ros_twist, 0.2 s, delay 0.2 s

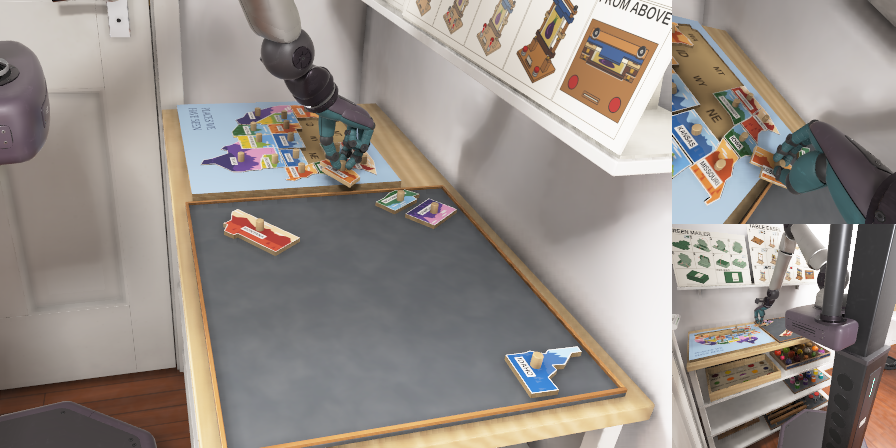R 600 33 60, 4 2 -100, 98 19 5, 3, tips 15 37 124, 24 54 125, 7 56 125, -10 42 57, -21 40 52. Base. Camera 165 -880 511, 37 79 -49, 92 -39 6

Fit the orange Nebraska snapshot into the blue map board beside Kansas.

twist: {linear: {x: 0.009, y: 0.164, z: 0.000}, angular: {x: -0.01, y: -0.01, z: -0.54}}
gripper: {position: 0.000}
thumb: {thumb_x: 0.000, thumb_y: 0.000, thumb_z: 0.000}
index: {index_x: 0.000, index_y: 0.000, index_z: 0.000}
middle: {middle_x: 0.000, middle_y: 0.000, middle_z: 0.000}
ring: {ring_x: 0.000, ring_y: 0.005, ring_z: -0.005}
little: {little_x: 0.000, little_y: 0.000, little_z: 0.000}
cmd_vel: {linear: {x: 0.000, y: 0.000}, angular: {z: 0.00}}
